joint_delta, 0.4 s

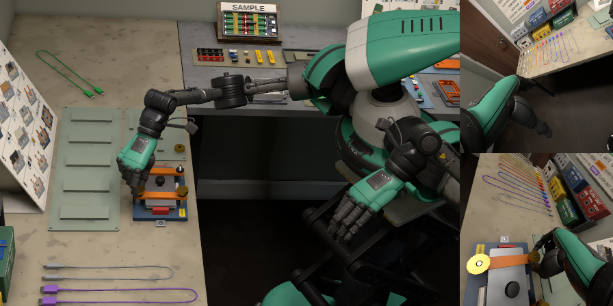R joints 76 36 -46 82 64 -74 -2, 660 -165 59, 1 0 -100, 83 56 1, 11, tips 10 29 124, 18 64 125, 7 45 63, -10 42 57, -22 41 51. L joints 116 91 -59 127 95 -95 36, 399 327 258, 0 -1 -100, -100 1 0, 96, tips 15 12 123, 21 -106 124, 4 -106 125, -13 -107 122, -28 -104 102. Torso joints 172. Base. Camera 1270 1199 1247, -43 -69 -58, -88 47 10

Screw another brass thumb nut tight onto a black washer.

R500499494515462496569489t514534485i503471487m500500500r500501499l500500500 L500501500500500501499500 B500500500
